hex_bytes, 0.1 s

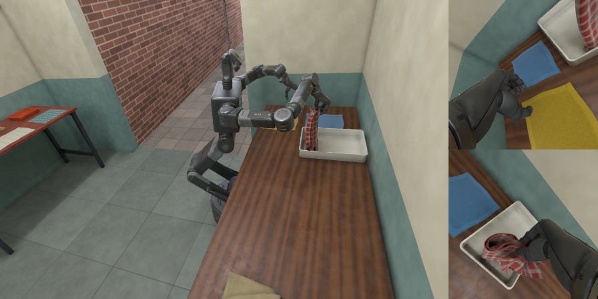R 474 737 1309, -17 99 2, 98 17 -9, 0, tips 19 35 126, 22 51 126, 2 47 125, -12 44 119, -27 49 109. L 386 783 1638, -7 100 5, -98 -8 20, 43, tips 15 -18 124, 21 -76 126, 4 -76 126, -13 -76 122, -28 -78 109. Base. Camera 986, -8 58 81, 99 13 0

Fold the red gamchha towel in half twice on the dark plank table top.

7F885E82D81680E84CFFF8008008008008008008008008008008008008008008008008008008008008008D2800800800800800800800800800800800800800800800800800800
